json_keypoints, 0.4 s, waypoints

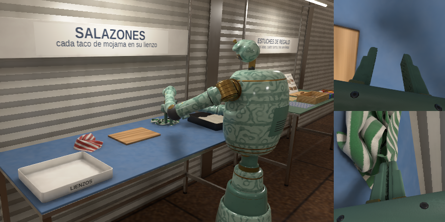R 733 -84 68, 84 9 -53, 53 1 85, 2. L 519 201 114, 1 0 -100, -100 -2 -1, 38. Base. Camera -795 1474 643, 70 -67 -24, -69 -73 2
{"right": {"points": [631.6, -95.5, 131.1, 727.0, -84.5, 58.3, 738.6, -84.4, 76.9]}, "left": {"points": [518.1, 200.7, 233.7, 489.8, 200.3, 113.5, 547.7, 201.6, 113.8]}, "base": [0.0, 0.0, 0.000]}

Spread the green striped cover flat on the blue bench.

{"right": {"points": [617.3, -93.0, 167.5, 713.1, -82.0, 95.4, 723.9, -81.9, 112.7]}, "left": {"points": [517.8, 200.5, 233.7, 489.7, 200.1, 113.5, 547.5, 201.5, 113.9]}, "base": [0.0, 0.2, 0.000]}
